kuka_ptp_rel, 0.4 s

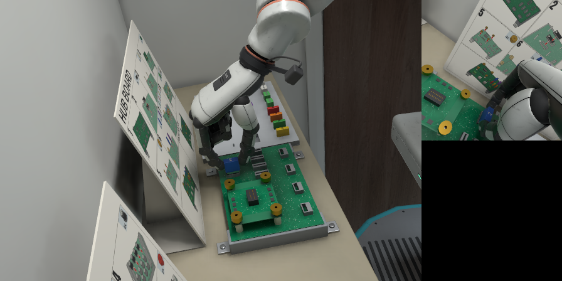R joints -16 -1 118 -19 31 10, 589 156 56, -1 1 -100, 99 12 -1, 12, tips 22 42 176, 22 86 178, 10 64 89, -14 61 80, -31 59 73. Torso joints 393. Camera 528 809 561, 11 -82 -57, -99 -2 -17

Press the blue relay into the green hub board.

PTP_REL {A1 0.02, A2 0.15, A3 0.31, A4 -0.02, A5 -0.52, A6 0.31}
GRIP(0.0)
SET_thumb({thumb_x -0.1, thumb_y 1.9, thumb_z -0.5})
SET_index({index_x 0.5, index_y -1.7, index_z -1.3})
